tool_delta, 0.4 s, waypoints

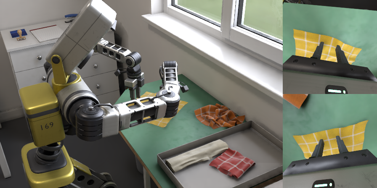R 91 845 1307, 0 100 0, -51 0 -86, 41. L -70 845 1411, 0 100 0, 48 0 88, 40. Base. Camera 875, -3 50 86, 100 5 0

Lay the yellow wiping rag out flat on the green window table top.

R504496517500500500500 L500503517500500500500 B500500500
